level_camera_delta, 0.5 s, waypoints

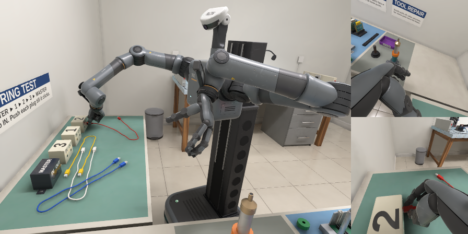R -461 473 1070, -53 84 -5, 27 23 94, 0, tips 8 43 120, 25 59 125, 6 45 63, -14 43 56. L 26 254 524, -77 62 -18, -51 -41 76, 96, tips 17 13 122, 29 -106 123, 6 -107 125, -18 -107 121. Base. Camera 506, 2 36 93, 100 -5 0

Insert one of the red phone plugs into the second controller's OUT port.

R490502496501497501501t513527486i497464479m500500500r500500500 L498501499500500500500 B500500500
